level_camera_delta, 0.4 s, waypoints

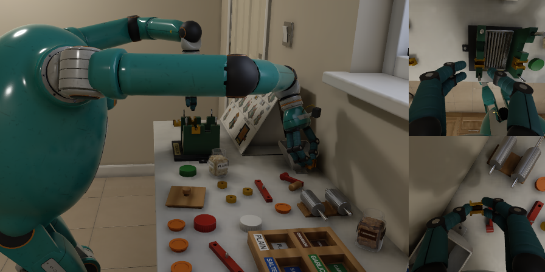R 293 393 995, 31 88 -35, -75 0 -66, 16, tips 0 -17 144, 12 17 146, -12 16 146. L -35 314 1286, 3 100 -1, 11 -1 -99, 38, tips 0 28 146, 12 -27 146, -12 -27 146. Base. Camera 1284, 1 32 95, 100 -2 0

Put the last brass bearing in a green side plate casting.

R411453546502468504485t500526486i500479490m500480490 L476526588500502500506t500502500i500497500m500498500 B500500500
